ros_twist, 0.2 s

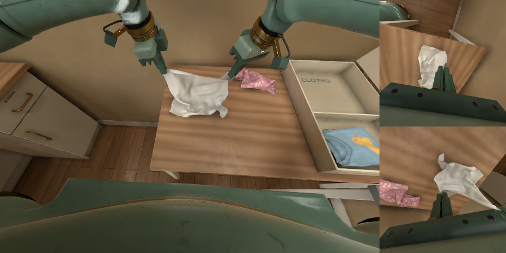R 520 -120 163, 13 25 -96, -57 81 13, 2. L 521 113 167, 14 -17 -97, 99 1 14, 2. Base. Head 3 64. Camera 168 4 460, 44 3 -90, 6 -100 0

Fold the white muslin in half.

right_twist: {linear: {x: 0.066, y: 0.001, z: -0.073}, angular: {x: 0.00, y: 0.00, z: 0.00}}
right_gripper: {position: 0.000}
left_twist: {linear: {x: 0.061, y: 0.003, z: -0.069}, angular: {x: 0.00, y: 0.02, z: -0.01}}
left_gripper: {position: 0.003}
cmd_vel: {linear: {x: 0.000, y: 0.000}, angular: {z: 0.00}}
head: {pan: 0.00, tilt: 0.00}
